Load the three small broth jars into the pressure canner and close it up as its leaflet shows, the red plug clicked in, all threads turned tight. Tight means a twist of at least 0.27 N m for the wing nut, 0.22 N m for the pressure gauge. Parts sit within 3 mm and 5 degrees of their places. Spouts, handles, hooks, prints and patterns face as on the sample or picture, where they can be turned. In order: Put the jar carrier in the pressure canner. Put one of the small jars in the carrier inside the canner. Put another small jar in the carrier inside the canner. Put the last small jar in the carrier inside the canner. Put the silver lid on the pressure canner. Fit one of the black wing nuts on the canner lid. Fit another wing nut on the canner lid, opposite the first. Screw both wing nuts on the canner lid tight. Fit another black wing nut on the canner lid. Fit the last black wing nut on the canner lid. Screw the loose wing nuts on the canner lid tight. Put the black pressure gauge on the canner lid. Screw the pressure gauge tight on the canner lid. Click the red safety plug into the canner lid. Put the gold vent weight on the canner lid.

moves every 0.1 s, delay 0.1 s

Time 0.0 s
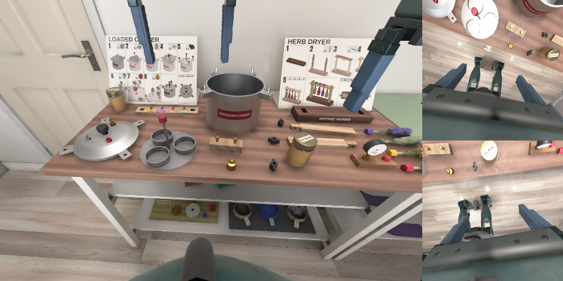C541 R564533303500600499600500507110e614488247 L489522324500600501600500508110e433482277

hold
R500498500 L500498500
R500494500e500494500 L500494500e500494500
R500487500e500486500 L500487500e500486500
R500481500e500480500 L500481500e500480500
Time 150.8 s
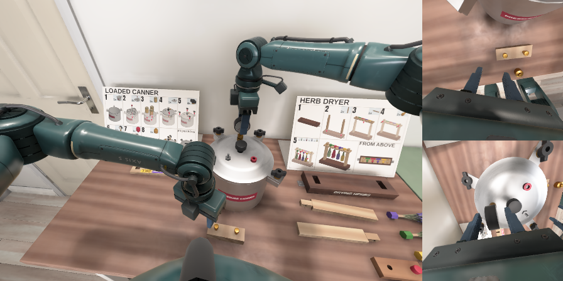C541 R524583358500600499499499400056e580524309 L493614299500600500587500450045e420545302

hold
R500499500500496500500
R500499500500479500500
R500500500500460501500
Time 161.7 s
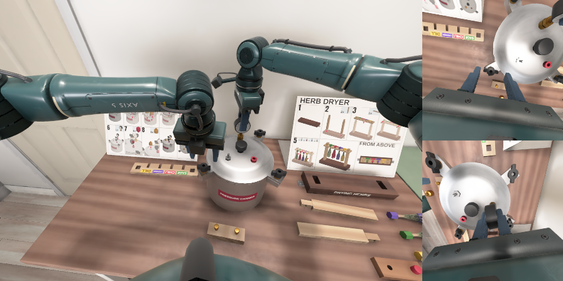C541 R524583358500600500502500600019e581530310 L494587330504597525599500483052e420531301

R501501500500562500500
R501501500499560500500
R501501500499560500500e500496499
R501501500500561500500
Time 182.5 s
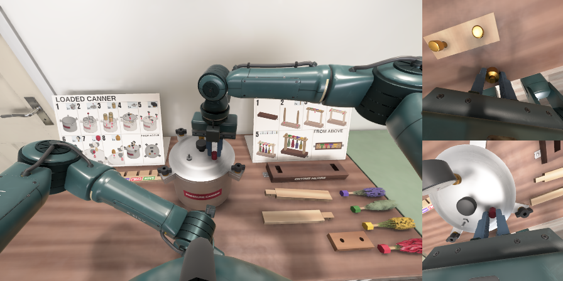C541 R502592338500600502599500488016e572530312 L493640281500600501586501449029e425563301

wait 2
R500514500
R500512500
R500510500
R500507500
R499504500
R499501500
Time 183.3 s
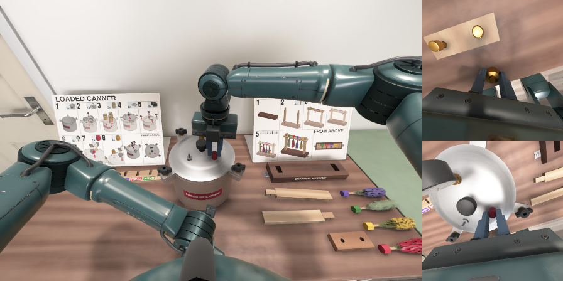C541 R503592337501600502599500488016e573530312 L493640280500600501586500449029e425563300

R499499500
hold
R499498500
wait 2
R500498500500500500514
hold
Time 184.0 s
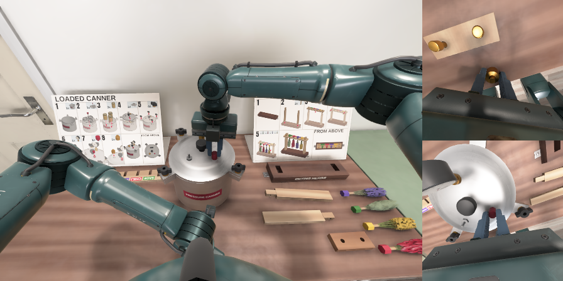C541 R502592337501600501599499488016e573530312 L493640280500600501586500449029e425563300

hold
R500501500
R501497500 L500499501
R502489500 L499491502
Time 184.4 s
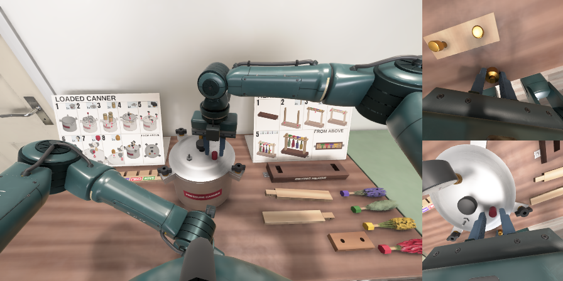C541 R502591337501600501599499488030e573530312 L493640280500600501586500449029e425563300

R508478499 L499476505500499500500
R517469496 L498460509
R530466492e529482488 L498451516500498500500
R543470489499500500500e540485483 L497448522499497500500
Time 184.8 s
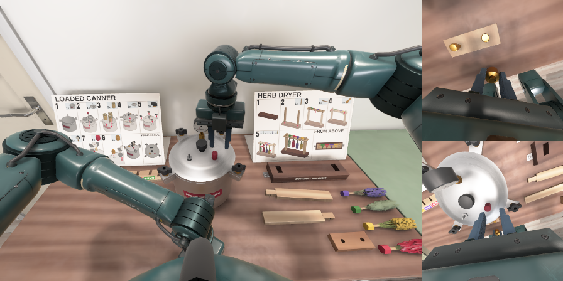C541 R507581336501600501599500489030e576526310 L492628283500600501587500450029e423557301

R551477488499500500540e546491479 L496447528499496500500
R552483488499500500540e547495476 L494448532500496501500
R544488489499500500540 L494452534500496501500
R531492492499500500540 L494453537500496500500
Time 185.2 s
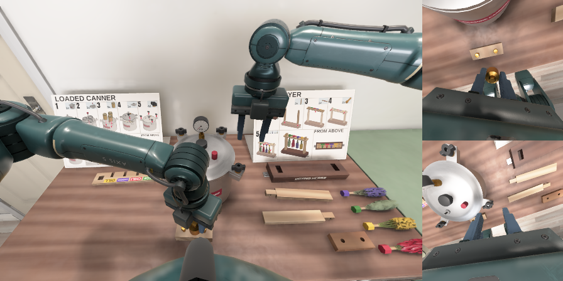C541 R528572331500600501599500488048e594522302 L490606295500600500589500455029e417543301

R518496496499500500537 L494456541500495500500
R507499498 L493460543500495500500
L492465548501495500500
R500500500 L492472551501494500500
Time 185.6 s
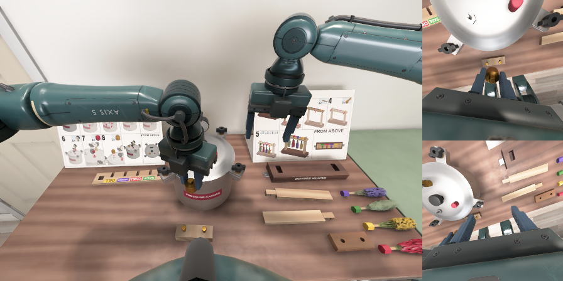C541 R534570330500600500599500489084e602522297 L487588312500600500592500461029e414534299

L492482551500494500500
L493494547500494500500
L495503537501495501500
L496509525
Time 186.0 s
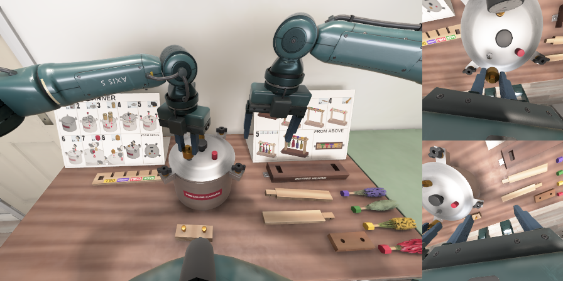C541 R534570330500600500599500488090e602522297 L483582333500600500595500470029e416531300

L498509512501499500500
hold
L500501501
hold
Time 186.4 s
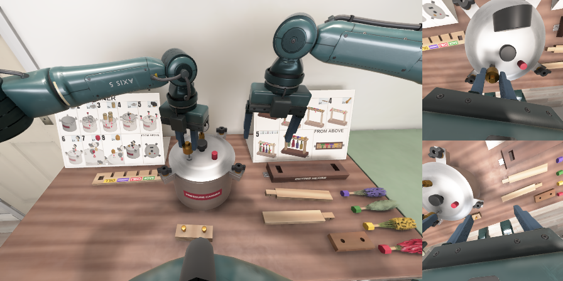C541 R534570330500600500599500488090e602522297 L483584338500600501596500471029e418533301

hold
L500502500
L500503500
L500505500
L501507500
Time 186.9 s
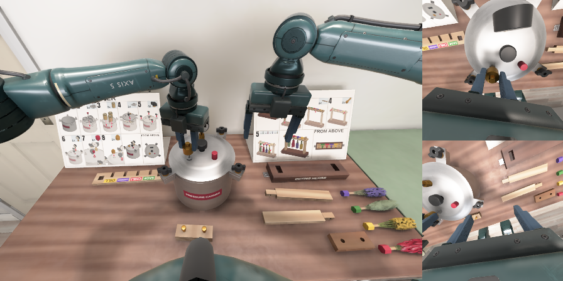C541 R534570330500600500599500488090e602522297 L483585338500600501596500471029e418533301

L501508500
L500507500
L500505500
L500503500
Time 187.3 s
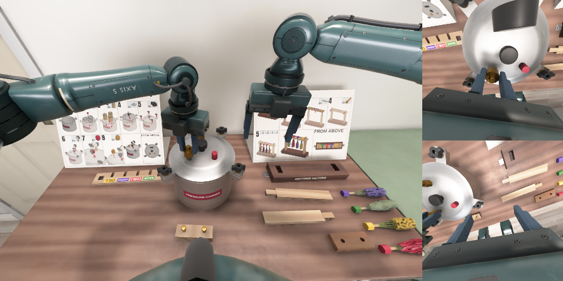C541 R534570330500600500599500488090e602522297 L483588338500600501596500471029e418535301

hold
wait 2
L500501500
L500502500
L500505500
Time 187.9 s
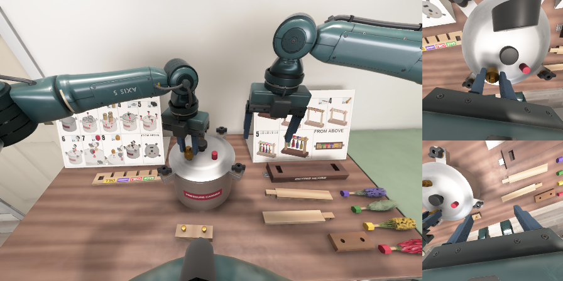C541 R534570330500600500599500488090e602522297 L483589338500600501596500471029e418535301

L500506500
L500505500
L500504500500500500513
hold
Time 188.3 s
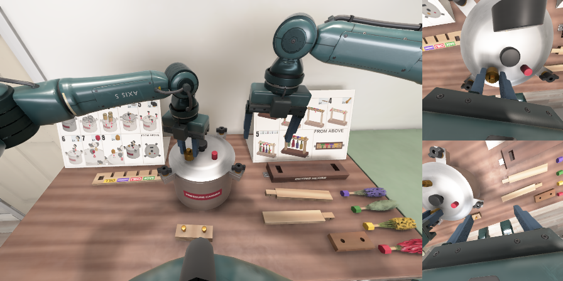C541 R534570330500600500599500488090e602522297 L483591338500600501596500471029e418536301

hold
hold
hold
hold
L499492500
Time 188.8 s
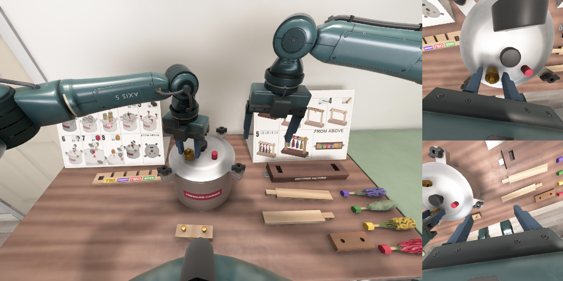C541 R534570330500600500599500488090e602522298 L483592338500600501596500471042e418536301

L499482499
L495469495
L490461490e489477493
L481462482
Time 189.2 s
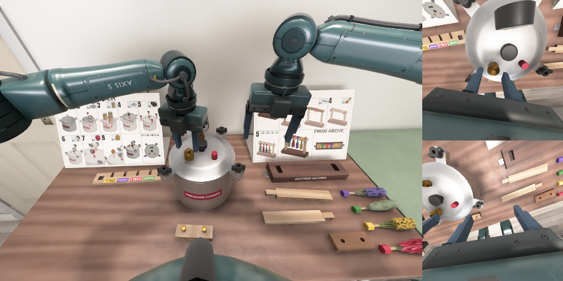C541 R534570330500600500599500488090e602522297 L481583336500600501596500471042e417533300

L473469473500500500540
L465480465499500500540
L461489461499500500540
L461495461499500500534
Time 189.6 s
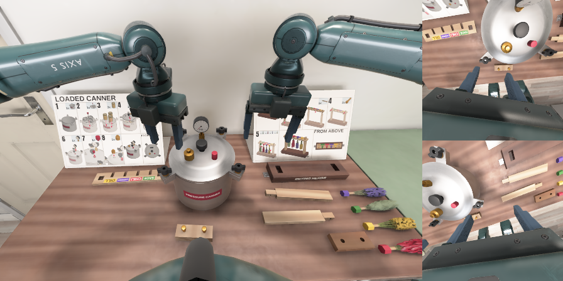C541 R534570330500600500599500488090e602522297 L470572324500600501596500471060e405526294

L464497464
L472499472
L482499482
L492500491
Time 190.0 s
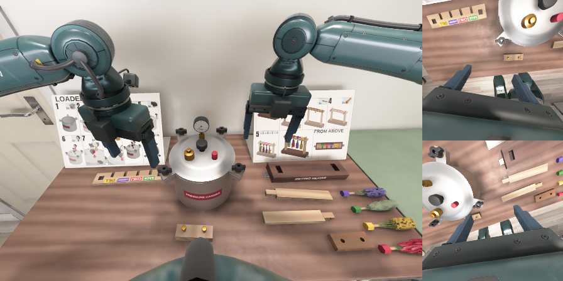C541 R534570330500600500599500488090e602522298 L457570311501600501596500471090e390527282

hold
hold
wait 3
L499501501
hold
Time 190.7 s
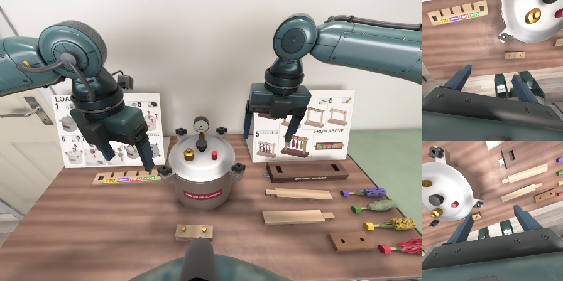C541 R534570330500600500599500488090e602522297 L456570309500600500596500471090e388528280

hold
hold
hold
hold
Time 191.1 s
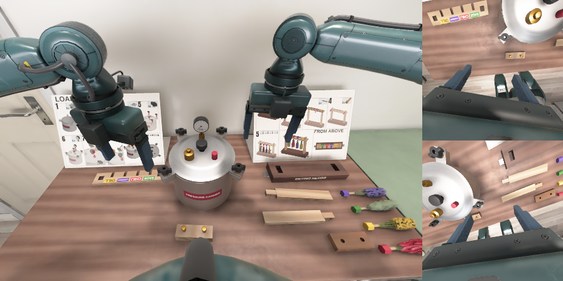C541 R534570330500600500599500488090e602522298 L456571309500600500596500471090e388528280

hold
hold
hold
hold
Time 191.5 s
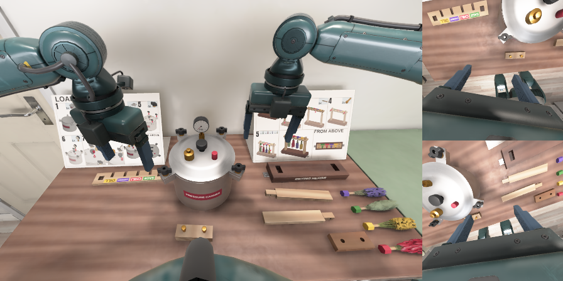C541 R534570330500600500599500488090e602522298 L456571309500600500596500471090e388528280

done
